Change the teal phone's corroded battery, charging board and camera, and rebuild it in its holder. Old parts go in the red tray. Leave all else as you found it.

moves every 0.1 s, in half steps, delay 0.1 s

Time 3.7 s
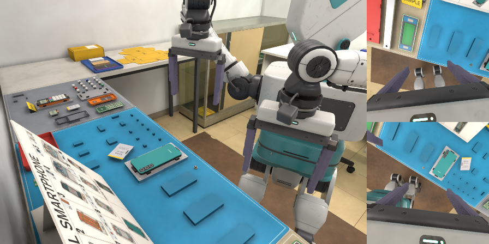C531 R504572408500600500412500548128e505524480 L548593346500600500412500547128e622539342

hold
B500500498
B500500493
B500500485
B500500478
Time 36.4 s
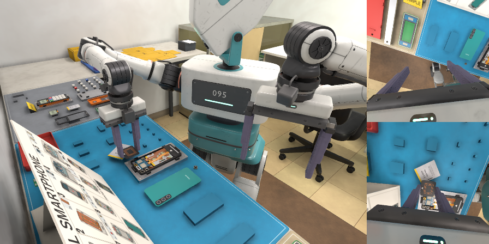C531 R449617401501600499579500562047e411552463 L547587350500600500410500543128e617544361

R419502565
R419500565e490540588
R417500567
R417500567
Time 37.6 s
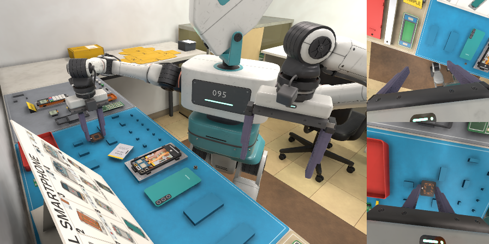C531 R412625430500600500579500561047e409577503 L547587350500600500410500543128e617544361

hold
hold
R500502500500502500510
R500502500500502500505
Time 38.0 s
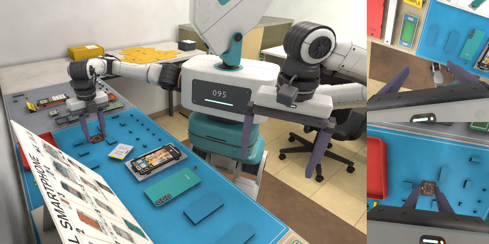C531 R412626430500600500579500561047e409578503 L547587350500600500410500543128e617544361

hold
hold
R499500499
R500490500
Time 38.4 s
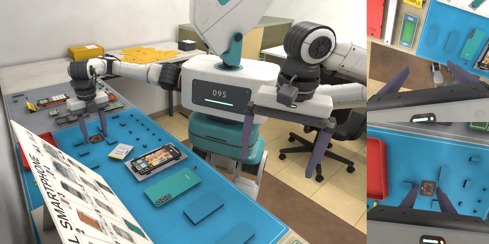C531 R412626430500600500579500561052e409578503 L547587350500600500410500543128e617544361

R500478500500500500481
R509464497
R523458492
R547472485
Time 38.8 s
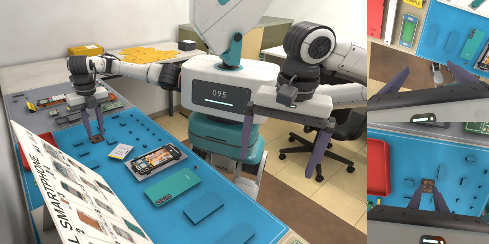C531 R414621430500600500579500561033e409576502 L547587350500600500410500543128e617544361

R568488478
R582496473e495462466
R589500471e496454459
R594500470
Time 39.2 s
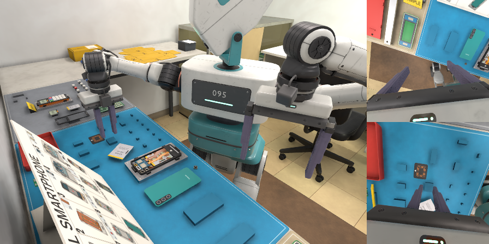C531 R429618425499600500579500561033e407570495 L547587350500600500410500543128e617544361

R594502470
R594502470
R594502470e511448431
R594502470e518446427
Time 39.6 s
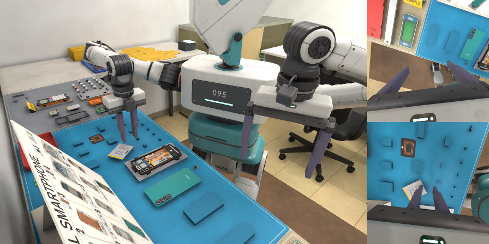C531 R450618418499600501579500561033e408559482 L547587350500600500410500543128e617544361

R594500470e525448420
R595500469e532450416
R592500469e539454417
R587500471e541462424
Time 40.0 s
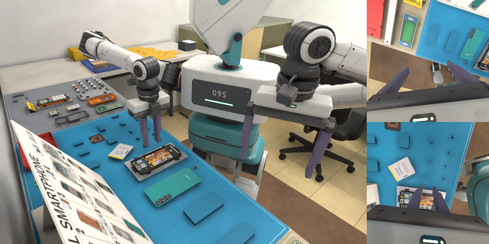C531 R470618412499600501579500561033e413547463 L547587350500600500410500543128e617544361

R577502475e540470435
R554500481
R533500488
R514500495
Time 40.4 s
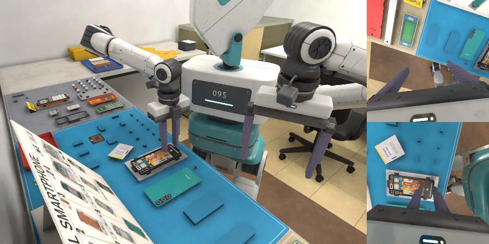C531 R485618407499600500580500561033e423539449 L547587350500600500410500543128e617544361

hold
hold
R500500500
R500502500
R500512500
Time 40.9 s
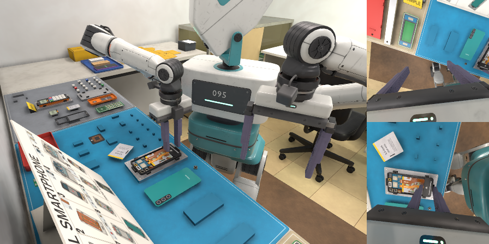C531 R486619407500600500579500561033e424539447 L547587350500600500410500543128e617544361

R500520500500498500500
R500516500
hold
hold
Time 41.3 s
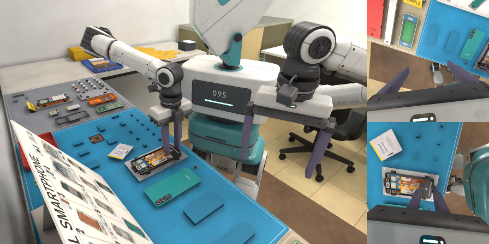C531 R486621407500600500579500561033e423540446 L547587350500600500410500543128e617544361

R499500499500500500487
hold
hold
hold
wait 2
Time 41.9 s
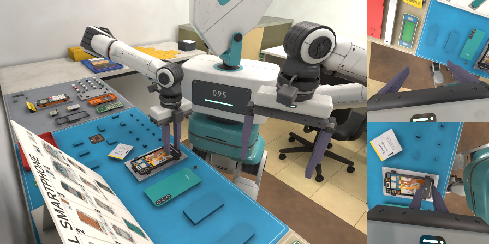C531 R486621407500600500579500562028e423540446 L547587350500600500410500543128e617544361

hold
R500502500500500500490
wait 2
R500494500
R500488500
R500480500
R500478500
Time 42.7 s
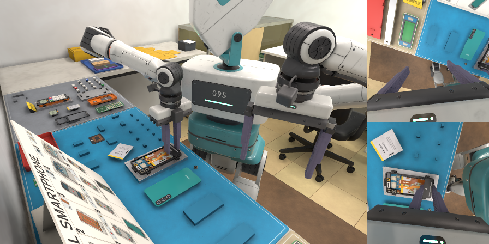C531 R486620407500600500579500561028e423540446 L547587350500600500410500543128e617544361

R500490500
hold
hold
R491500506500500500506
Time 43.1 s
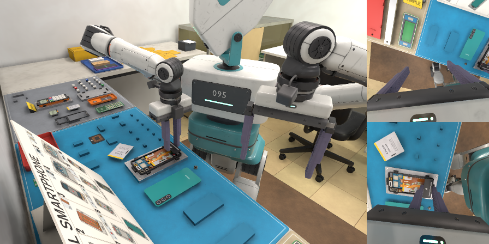C531 R486618407500600500579500561028e423539447 L547587350500600500410500543128e617544361

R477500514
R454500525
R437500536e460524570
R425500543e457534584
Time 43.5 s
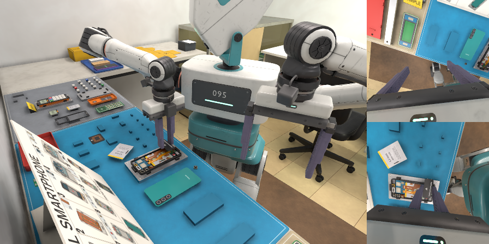C531 R478618411500600500579500561028e419542453 L547587350500600500410500543128e617544361

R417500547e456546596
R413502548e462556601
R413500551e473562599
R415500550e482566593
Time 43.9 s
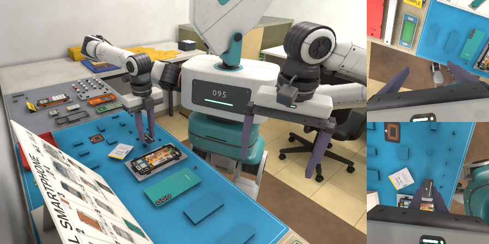C531 R460618421501600499579499561029e410552475 L547587350500600500410500543128e617544361

R417502547e490566588
R433508537501502501500
R453514526
R472524514
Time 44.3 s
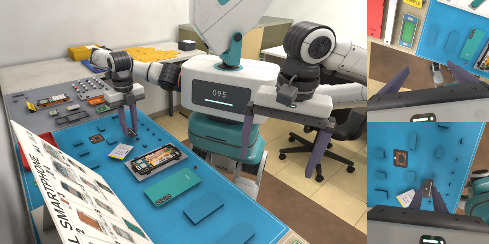C531 R444619431501600499579499561028e408567494 L547587350500600500410500543128e617544361

R486532508
R494530503
R500526500
R501514499
